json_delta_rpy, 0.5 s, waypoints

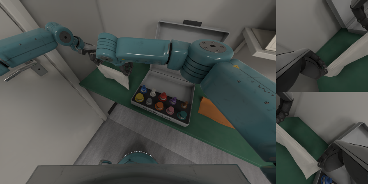R 560 61 138, 0 1 -100, 89 -46 -1, 0, tips 11 41 123, 18 50 125, 4 51 124. L 652 239 138, -1 0 -100, -89 46 1, 0, tips 16 -41 123, 22 -53 125, 4 -51 123. Base. Camera 175 0 491, 59 0 -81, 0 -100 0

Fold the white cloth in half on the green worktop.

{"right": {"position": {"x": -4.5, "y": 2.0, "z": 14.3}, "rotation": {"roll": -0.2, "pitch": 0.2, "yaw": 0.0}, "thumb": {"thumb_x": 6.0, "thumb_y": 17.0, "thumb_z": -7.0}, "index": {"index_x": 1.5, "index_y": -13.7, "index_z": -6.0}, "middle": {"middle_x": 0.8, "middle_y": -5.4, "middle_z": -2.4}}, "left": {"position": {"x": -3.7, "y": 2.9, "z": 14.9}, "thumb": {"thumb_x": 1.3, "thumb_y": -16.9, "thumb_z": -7.4}, "index": {"index_x": -1.8, "index_y": 13.9, "index_z": -6.1}, "middle": {"middle_x": 0.2, "middle_y": 2.5, "middle_z": -1.2}}, "base": {"forward": 0.0, "left": 0.2, "turn_left": 0.0}}
